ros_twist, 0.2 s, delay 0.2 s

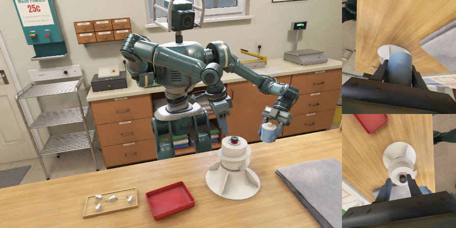R 528 -29 1102, 4 20 -98, -97 26 1, 40. L 489 211 984, 20 -61 -77, 95 31 -1, 55. Base. Camera 1155 -410 1508, -87 26 -43, 32 95 -7

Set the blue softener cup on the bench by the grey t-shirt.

right_twist: {linear: {x: 0.002, y: 0.039, z: -0.055}, angular: {x: -0.21, y: 0.06, z: -0.10}}
right_gripper: {position: 0.040}
left_twist: {linear: {x: -0.001, y: 0.009, z: -0.178}, angular: {x: 0.01, y: -0.01, z: 0.04}}
left_gripper: {position: 0.045}
cmd_vel: {linear: {x: 0.000, y: 0.000}, angular: {z: 0.00}}
